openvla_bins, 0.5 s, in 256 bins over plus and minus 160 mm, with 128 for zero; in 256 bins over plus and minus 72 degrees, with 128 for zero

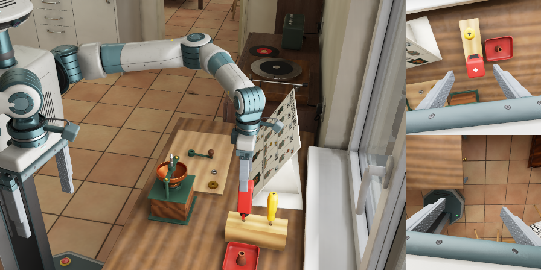R -314 146 916, -1 84 54, -36 50 -78, 128. L 128 126 1360, 1 84 53, -21 53 -82, 90. Base. Camera 1080, 1 -84 -54

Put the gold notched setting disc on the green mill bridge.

128 128 128 128 128 128 255 100 87 196 128 128 129 120 128 128 128
